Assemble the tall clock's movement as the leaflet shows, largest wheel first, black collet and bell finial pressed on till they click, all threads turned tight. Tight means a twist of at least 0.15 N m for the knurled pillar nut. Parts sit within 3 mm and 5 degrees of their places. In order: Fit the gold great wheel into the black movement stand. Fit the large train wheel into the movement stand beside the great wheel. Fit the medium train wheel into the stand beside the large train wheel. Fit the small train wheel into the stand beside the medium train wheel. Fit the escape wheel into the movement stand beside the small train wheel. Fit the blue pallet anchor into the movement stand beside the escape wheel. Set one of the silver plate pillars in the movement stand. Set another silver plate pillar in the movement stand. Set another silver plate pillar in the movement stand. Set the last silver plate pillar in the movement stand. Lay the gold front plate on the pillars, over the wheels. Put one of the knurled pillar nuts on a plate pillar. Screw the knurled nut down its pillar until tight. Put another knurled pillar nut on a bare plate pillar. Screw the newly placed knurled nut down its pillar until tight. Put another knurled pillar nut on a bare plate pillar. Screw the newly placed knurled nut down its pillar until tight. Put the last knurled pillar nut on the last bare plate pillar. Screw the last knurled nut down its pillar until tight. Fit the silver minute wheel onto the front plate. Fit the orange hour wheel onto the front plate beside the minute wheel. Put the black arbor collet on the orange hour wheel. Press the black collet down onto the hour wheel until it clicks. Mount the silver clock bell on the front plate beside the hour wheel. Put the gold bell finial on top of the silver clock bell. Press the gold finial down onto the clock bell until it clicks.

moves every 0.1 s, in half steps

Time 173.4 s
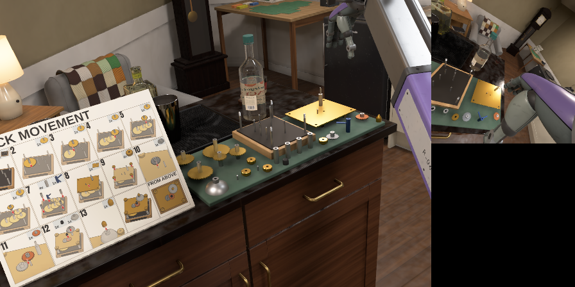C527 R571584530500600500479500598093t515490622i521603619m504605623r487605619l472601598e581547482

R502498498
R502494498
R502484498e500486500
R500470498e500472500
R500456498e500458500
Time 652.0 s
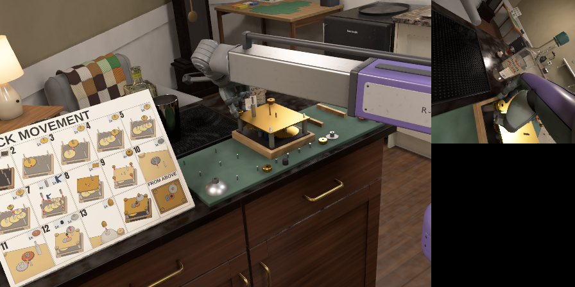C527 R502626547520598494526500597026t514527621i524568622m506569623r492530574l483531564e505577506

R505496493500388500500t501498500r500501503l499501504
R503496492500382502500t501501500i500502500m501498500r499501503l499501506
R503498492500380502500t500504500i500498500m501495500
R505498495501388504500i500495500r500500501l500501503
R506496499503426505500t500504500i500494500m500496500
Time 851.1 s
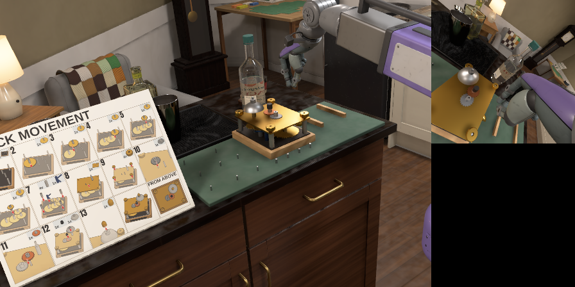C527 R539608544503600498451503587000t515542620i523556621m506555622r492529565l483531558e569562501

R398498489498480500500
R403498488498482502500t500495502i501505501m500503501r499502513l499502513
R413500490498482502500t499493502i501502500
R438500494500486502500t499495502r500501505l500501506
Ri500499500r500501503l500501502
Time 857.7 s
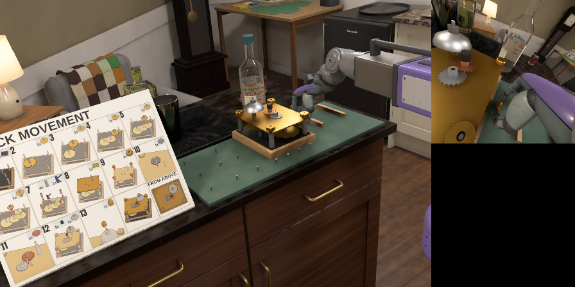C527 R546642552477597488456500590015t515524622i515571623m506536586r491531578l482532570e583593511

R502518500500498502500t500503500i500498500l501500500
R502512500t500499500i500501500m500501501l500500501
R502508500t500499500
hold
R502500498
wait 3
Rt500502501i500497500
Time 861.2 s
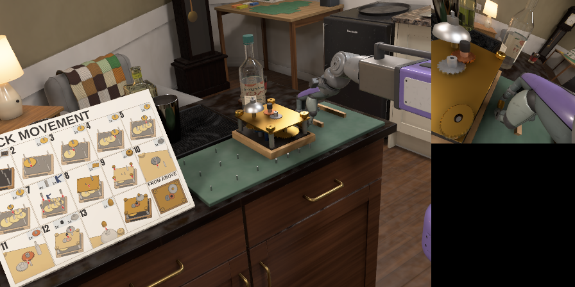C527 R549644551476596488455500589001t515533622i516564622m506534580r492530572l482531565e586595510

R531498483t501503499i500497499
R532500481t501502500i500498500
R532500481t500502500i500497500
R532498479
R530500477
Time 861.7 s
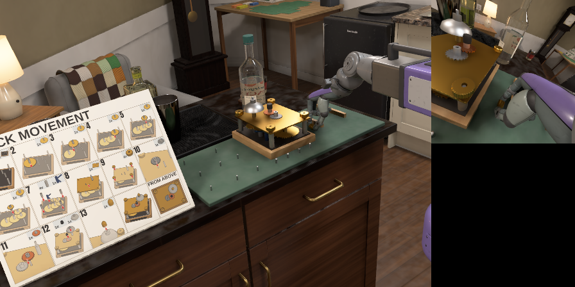C527 R557644546476596488455500589000t516535622i515564622m506534580r492530572l482531565e593595505

R528500476i500498500
R528500476m500500501r500500501l501500501
R528500480t499501500i500499500m500500502l501500502
R523502482t499500500r500500501
R516502486m500501502r500500501l500500502
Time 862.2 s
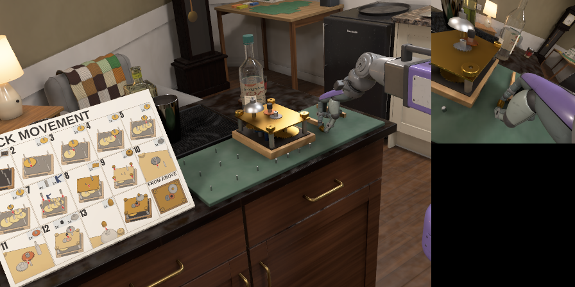C527 R563644541476596488455500589000t516535622i515565623m506534582r492530573l482531566e598595500

R511502492m500501502
Ri500498500r499500501l500501502
R505502497
Rm500500501r500500501
hold
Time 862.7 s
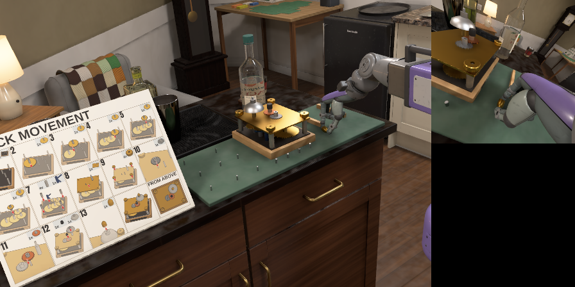C527 R564644540476596488455500589001t516535622i515566623m506535584r491530575l482532568e599595499

Rl501500501
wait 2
R502500500i500499500
R502498500i500501500l500500499
Rt500499500l500500499
Ri500501500l500501500
Rt500498500i500501500
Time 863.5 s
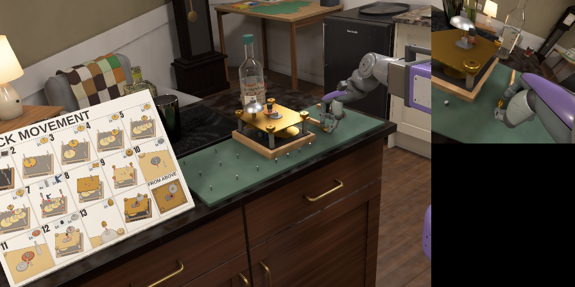C527 R564644540476596488455500589002t516534622i515567623m506535584r492530576l482532568e599595499

R502498498t500498500i500502500l500500501
Rt500494500i500505500
Rt500491500i500506500m500501501r500500501l500500501
Ri500504500m500501502r500501502l501500502
Ri499500500
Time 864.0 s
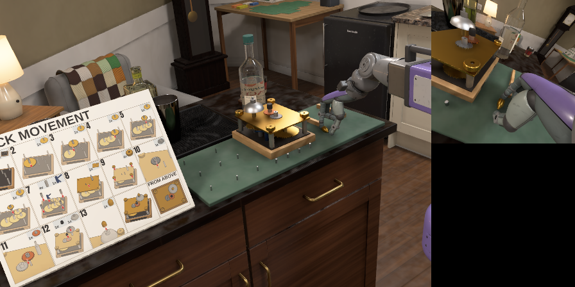C527 R565644540476596488455500589014t516525622i515573623m506536585r492531577l482532569e599595499

Ri500498500
Ri500498500m500500501l500501501
Rt499500500
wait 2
R502482500
R500468500502498498500t500501500
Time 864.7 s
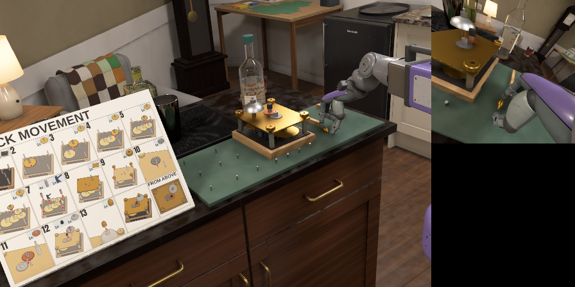C527 R564643540476596488455500589015t515524622i515571623m506536587r492531578l482533570e599594499

R500470500509490495500t500503499i500498500
R498486498517480495500t500504499i500497500m500499497r500499497l501499498
R498494498521474493500t500501500i500499500m500501500r499500500l500500501
R501496496524472492500t500503500i500497500m500500499r500500499l501500500
R501496496524470492500t500498501i500501500m500501502r500500501l500501501
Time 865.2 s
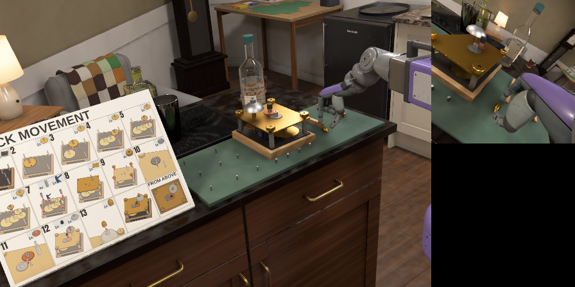C527 R564640541483599498441491580010t515527622i515569623m506536586r491531578l482532570e599592497

R501498496526470492500
R500498498526472492500t500498500l500500501
R501498496524472492500
R501498496524472492500
R501500496524472492500
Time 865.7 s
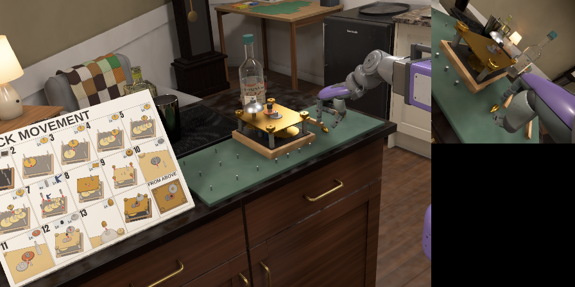C527 R564639541489598516422481559013t515526622i515570623m506537587r492531579l482532571e601593495

R501500496524472492500
R501498496524470492500
R503498496524470492500
R503498496524470490500
R500500498524472492500
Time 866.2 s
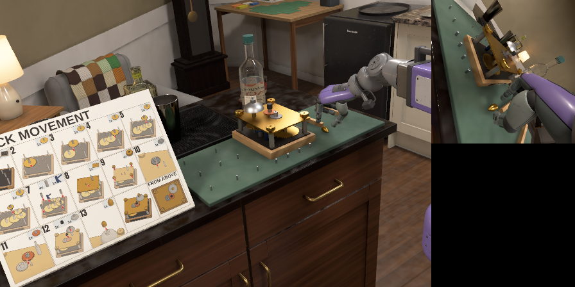C527 R564639540490594534408478533013t515526622i515570623m506537587r492531579l482532571e603595493

R500500498526472492500
R503500496526472492500
R503500496524470490500
R503500496524470492500
R502498498524472492500
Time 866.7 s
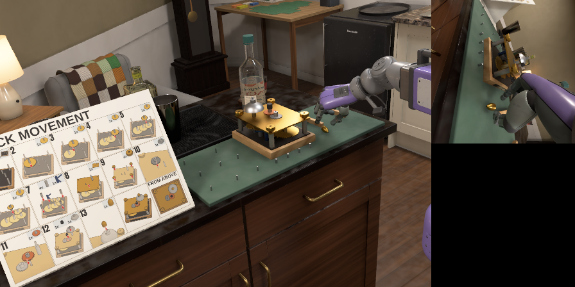C527 R564639541486585551402482504013t515526622i515570623m506537587r492531579l482532571e605597493

R502498498524472492500
R502500498524472492500
R502502498524472492500
R502500498524472492500
R502500498522472491500
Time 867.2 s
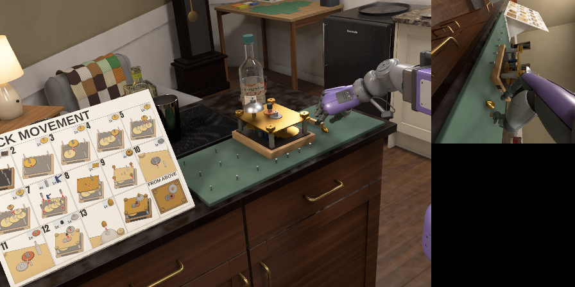C527 R563639541478574563403491477013t515526622i515570623m506537587r492531579l482532571e607599494

R504500499522474491500
R504500499517480493500
R502500498511486496500
hold
R502500498502496498500
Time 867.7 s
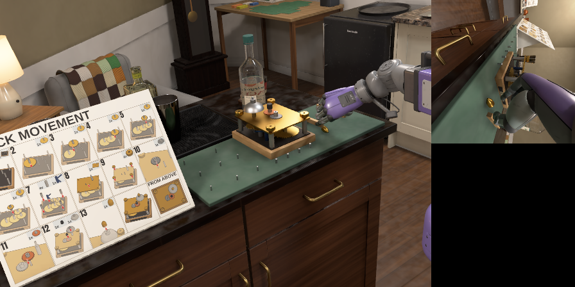C527 R563639541471567568408500461013t515526622i515570623m506537587r492531579l482532571e608599495

R502500500
R502500500500500500500
hold
R502500498
hold
hold
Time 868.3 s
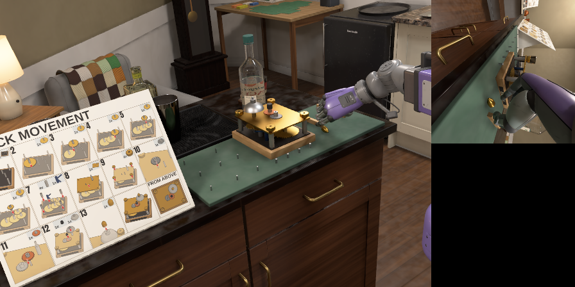C527 R564640541471567568408500461013t515526622i515570623m506537587r492531579l482532571e608600495

hold
R502508498500498500500
R502520500500496500500
R504524501500496502500
R504520501500496502500
R502514498
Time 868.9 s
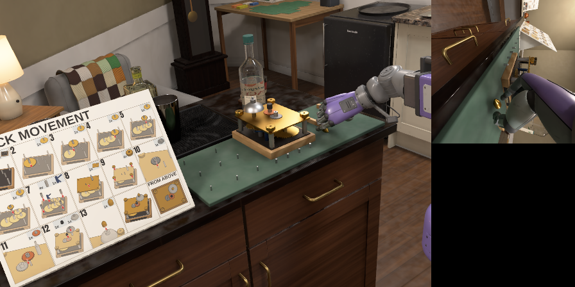C527 R564644541469567568409500458013t515526622i515570623m506537587r492531579l482532571e609604497

R502508498500498500500
R502504498
hold
hold
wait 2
R502500500t500503500i500494499
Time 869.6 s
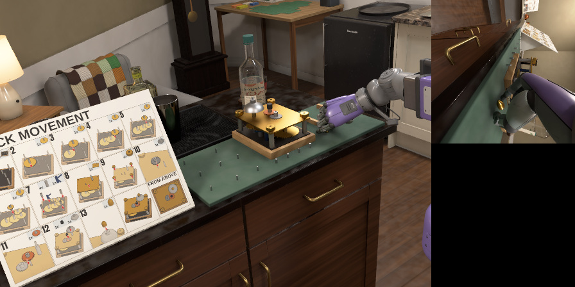C527 R564645541468567567409500458012t515526622i515569623m506537587r492531579l482532571e609605497

Rt500507500i500493499
Rt500510500
Rt501504500i500498500
Rt501504500i500501500
Rt501503500i500500501
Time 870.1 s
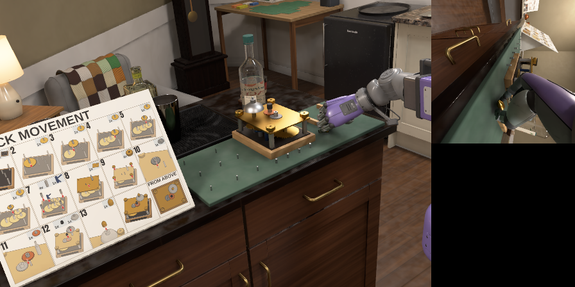C527 R564646541468567567409500458002t514533622i516564622m506537587r492531579l482532571e609605497

hold
hold
Ri500497500
Ri500499500
Rt502506498i501495499m500499498r500500497l501500498
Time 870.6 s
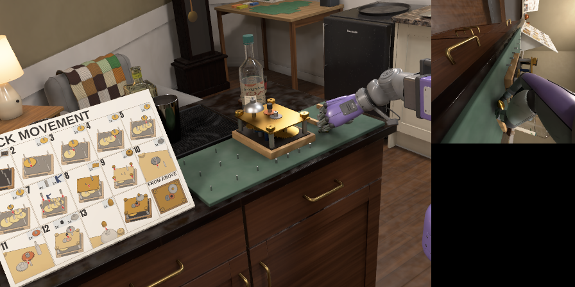C527 R564645541468567567409500458001t514534622i516563622m506537587r492531579l482532571e609605497

Rt502507498i501494499m500498496r500499496l501499496
Rt502507498m500498496r500499496l502499496
Rt501505498i500497499m500498496r500499496l501499496
Rm500498496r500499496l501500497
Rm500499496r500499496
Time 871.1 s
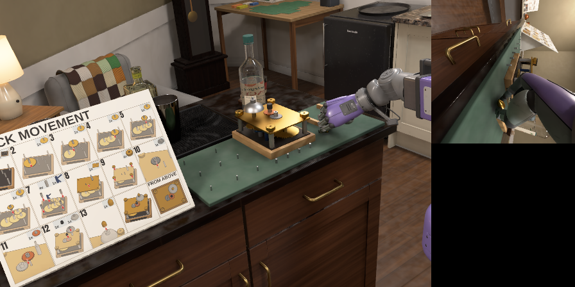C527 R564646541468567567409500458000t514536621i516563622m507533580r492530572l483531564e609605497

Rt501504499i500495499r500500497
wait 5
R500500500
hold
hold
hold
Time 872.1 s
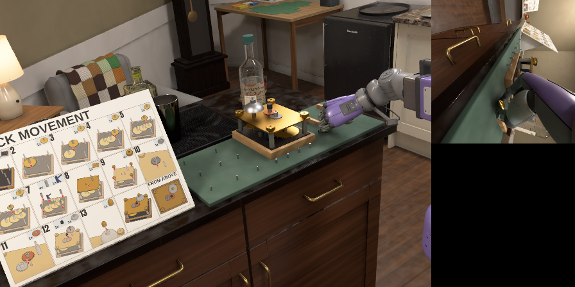C527 R564646541468567567409500458000t514536622i516563622m507533579r492530571l483531563e609605497

R502492500
R502484500
R502482500
R502486500
R502490500
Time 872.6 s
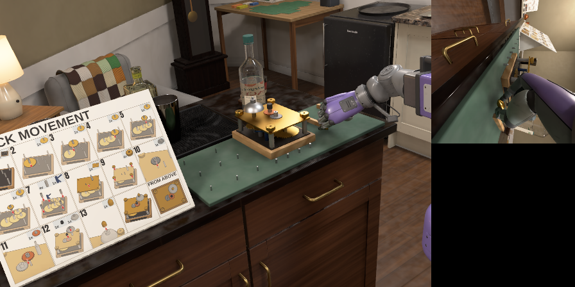C527 R564643541468567567409500458000t514535622i516563622m507533579r492530571l483531563e609603497

hold
R500496498
hold
R502496498
hold
hold
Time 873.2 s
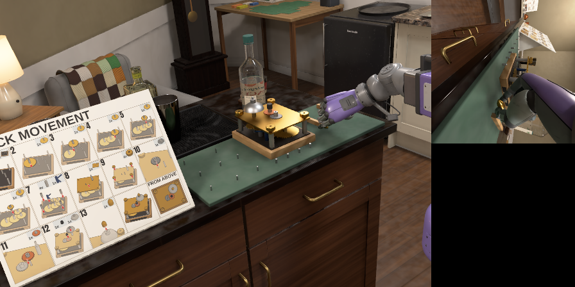C527 R564642541468567567409500458000t514535622i516563622m507533579r492530571l483531563e609602497

hold
R500496500491504503500
R500494502481510505500
R502490502470514507500
R502490502466516509500
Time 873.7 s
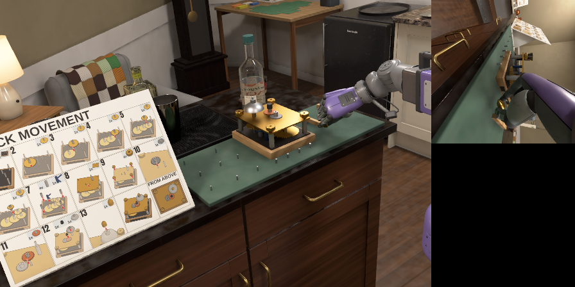C527 R564641541470575559407491465000t514535622i516563622m507533579r492530571l483531563e609601499

R502490502464518508500
R501490504466518509500
R501490504466518511500
R503490505466518511500
R503490505464518508500
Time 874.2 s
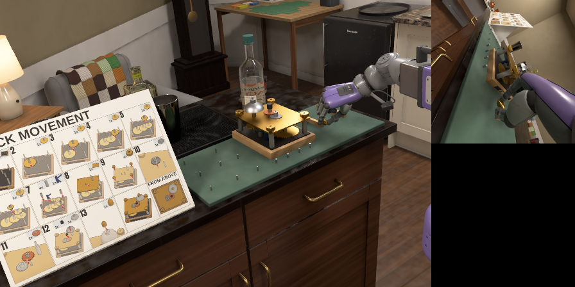C527 R564640542472588538404475485000t514535622i516563622m507533579r492530571l483531563e609599505

R501490504466518509500
R502490502466518509500
R502492502466518511500
R503492505464518510500
R503492505464518508500
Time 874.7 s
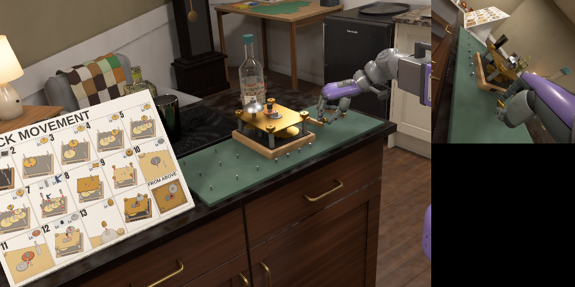C527 R564638542469594515406467510000t514535622i516563622m507533579r492530571l483531563e610598510

R503492505466518509500
R504492503466516509500
R504492503466518511500
R503492505466518511500
R504494503466518509500
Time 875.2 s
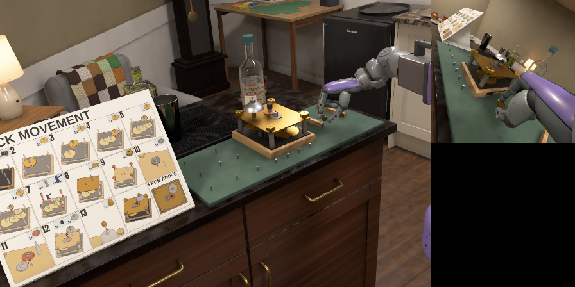C527 R564637543462592492412466534000t514535622i516563622m507533579r492530571l483531563e612598515

R504494503466518509500
R504494503464518508500
R504494503464518510500
R503494505466518511500
R504494503466518509500
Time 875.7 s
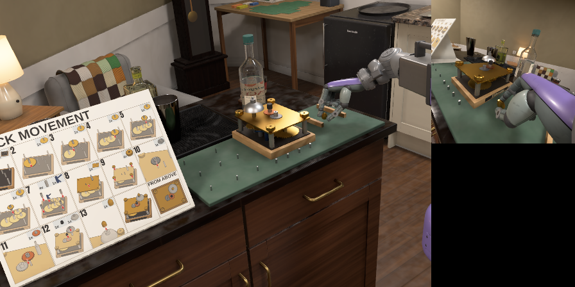C527 R564635543452583471422474557000t514535622i516563622m507533579r492530571l483531563e614600519

R504494503466516509500
R504494503466516509500
R504494503466518509500t500504499i501496499r500500498
R504494501466518509500
R504496501466518509500
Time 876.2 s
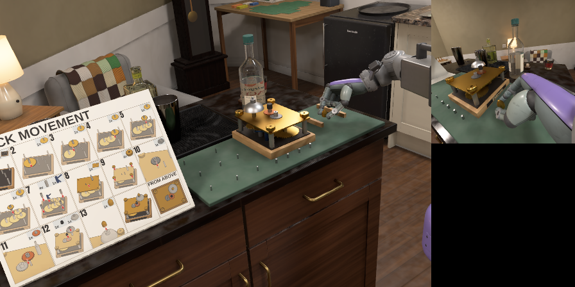C527 R564634543441568456433488573000t514535622i516563622m507533579r492530571l483531563e617602521

R504496501468516509500
R504496501474514508500
R502496500481510505500
R502496498489506502500
R502498498494502501500
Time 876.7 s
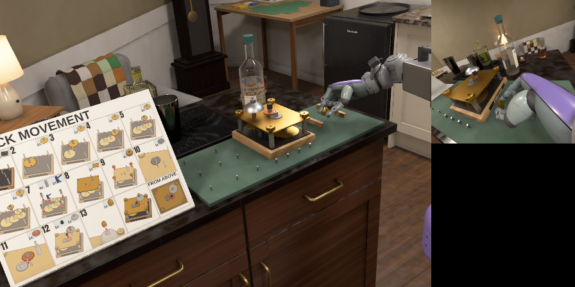C527 R564633543433556451441499580000t514535622i516563622m507533579r492530571l483531563e618604522

R502498498498502502500
hold
hold
R500498498500500500500
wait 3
R496484499498500498500
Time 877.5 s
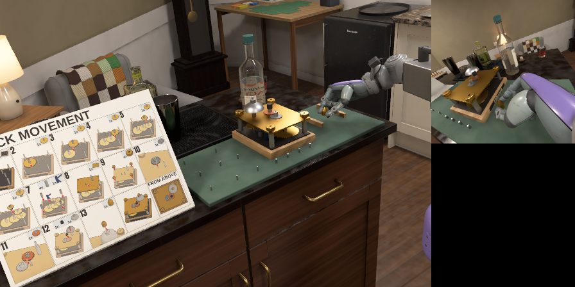C527 R564633543433556451441500581000t514535622i516563622m507533579r492530571l483531563e618605522

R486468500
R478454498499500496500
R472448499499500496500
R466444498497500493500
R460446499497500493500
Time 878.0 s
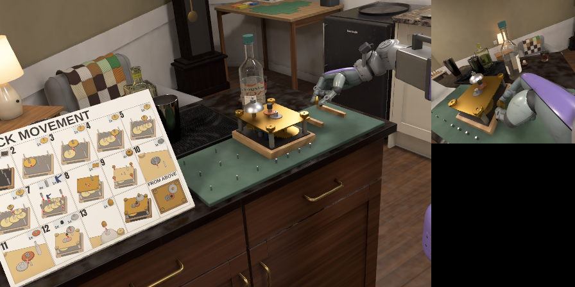C527 R558622543435557450441504581000t514535622i516563622m507533579r492530571l483531563e612594522

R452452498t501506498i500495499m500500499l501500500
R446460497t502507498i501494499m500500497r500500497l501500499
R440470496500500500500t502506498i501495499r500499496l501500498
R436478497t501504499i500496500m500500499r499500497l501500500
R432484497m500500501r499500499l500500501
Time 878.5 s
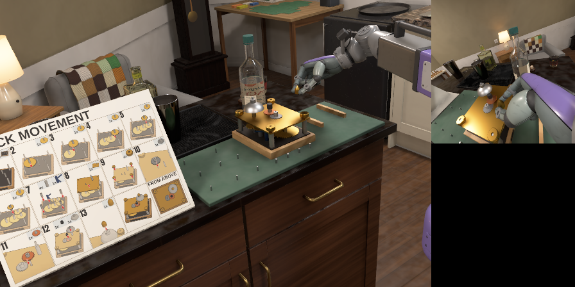C527 R544614543437559449441506580000t515536622i516563622m507533576r492529569l483531561e600586523

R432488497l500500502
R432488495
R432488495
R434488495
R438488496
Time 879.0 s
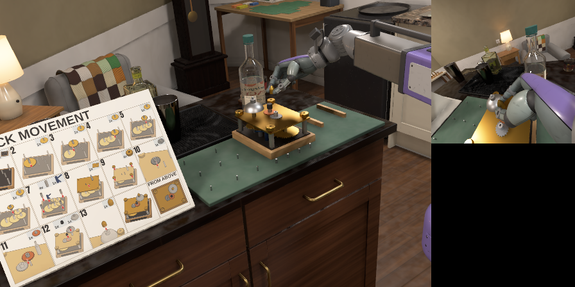C527 R526611543437559449441506581000t514536622i516562622m507533577r492530570l482531562e585584523

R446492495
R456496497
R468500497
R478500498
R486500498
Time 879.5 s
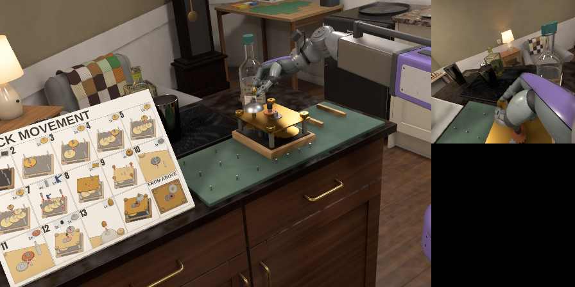C527 R515611542437559449441506581000t514536622i516562622m507533577r492530570l482531562e575583523

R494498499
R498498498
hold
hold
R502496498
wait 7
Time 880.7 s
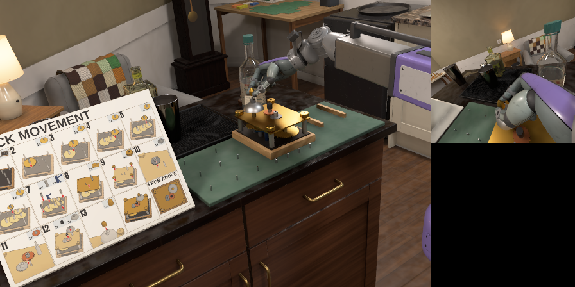C527 R513611542436558449441506581000t514536622i516562622m507533577r492530570l482531562e574583523

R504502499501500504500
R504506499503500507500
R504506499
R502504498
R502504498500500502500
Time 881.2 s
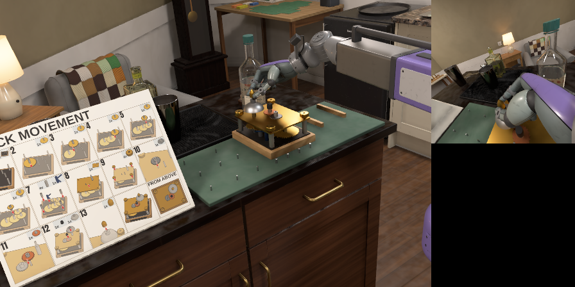C527 R513612542435557450441503581000t514536622i516562622m507533577r492530570l482531562e575586522

R502504498
hold
R502502498
hold
hold
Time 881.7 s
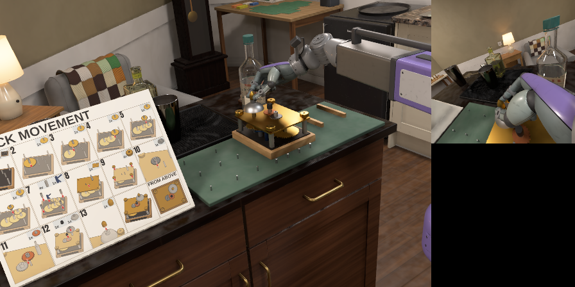C527 R513614542434557450441503581000t514536622i516562622m507533577r492530570l482531562e575587523

R504498499
hold
hold
hold
R502500498
R502502498t500504499m500500501r500501500l501500502
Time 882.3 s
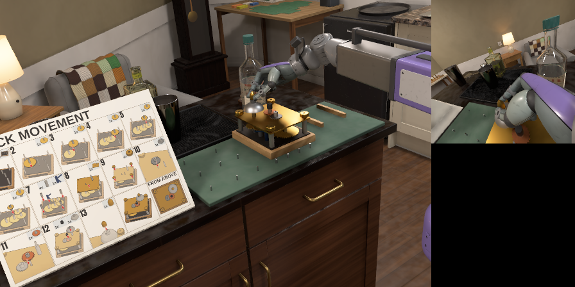C527 R513614542434557450441503581000t514536622i516562622m507533577r492530570l482531562e575588523

hold
R502500498
hold
Rt499505498i501495499m500500499r500499498l501501500
R502500498t499506498i501494499m500500498r500499497l501500499
Rt499507498i501493499m500500497r500499496l501500498
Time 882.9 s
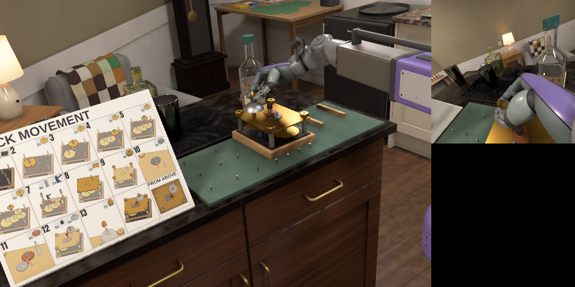C527 R513614542434557450441503581000t514536622i516562622m507533577r492530570l483531562e575588523

Rt500508497i501492498m500499496r500499496l501500497
Ri501492498m500499496r500499496
Rm500499496r500500496l501500498
R502498498t500504499i501496499m500500499r500500499
R502496498t500500501i500500501m500501502r500500502l500500502
Rt500496500i499503500l500500502
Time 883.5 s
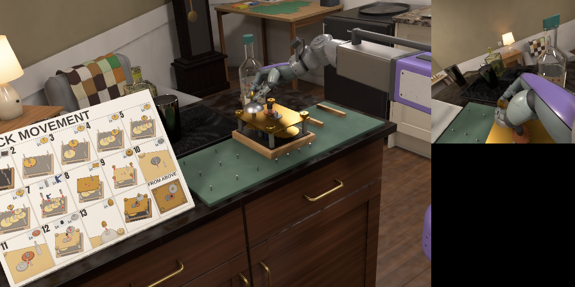C527 R513614542435557450441503581000t514535622i516563622m507533573r492529567l483530559e575588523

R502496498t500496500i499503501
Ri500503500m500500501
Rt500494500i500505500m500501503r500501503l500500502
Rt501494500r499502505
Rt501495500m500500507r499502505l500501508
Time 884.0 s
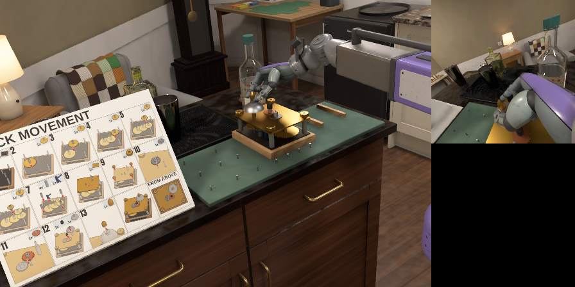C527 R513614542435557450441503581009t515527622i516569623m507534577r492530572l482530562e575587522

Rm500501507r499501506l500502507
Rm500502505r500501503l500501503
Rm500502505r500500502l500501502
Rr500500502l500501502
hold
Rl500501502
Rl500500502
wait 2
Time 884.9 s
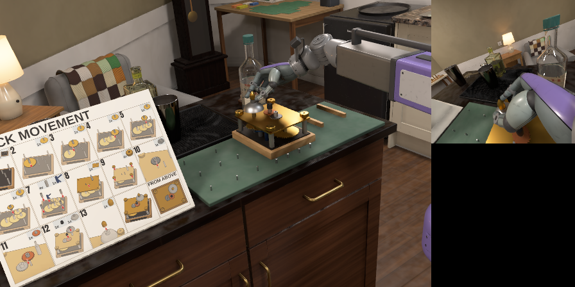C527 R513614542435557450441503581012t515526622i515569623m507536586r491531578l482532570e575587522

R502480498
R502464498t500499500
R502456498505500495500t500496500i500504500
R502462498510500489500t500492500i499507500
R501472496515498480500i499507500
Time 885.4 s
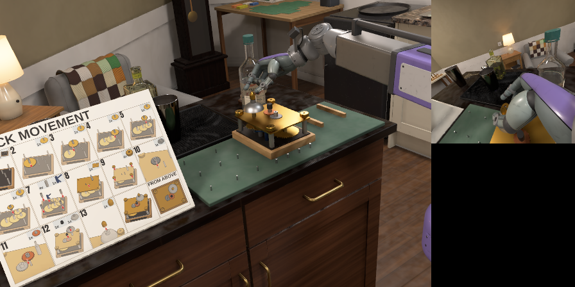C527 R513607542437561452441503581017t515522622i515573623m507536586r491531579l482532570e574580522

R499482496521498473500
R497488495525498470500t500498500i500502500
R497488495527498470500
R499488496525498470500
R499488494525498470500
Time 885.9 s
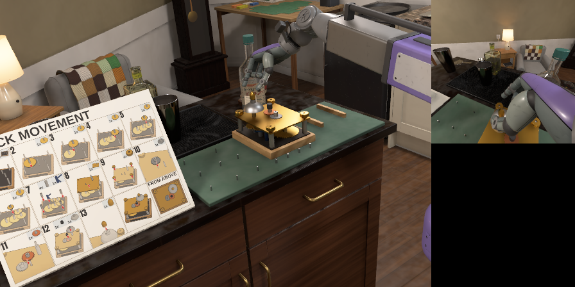C527 R513605542455583466440501580024t515518622i515577623m507536586r491531579l482532570e566569516

R499490494526498468500
R497490493526498468500
R497492495526498468500
R499492496525498470500
R497492495525498470500
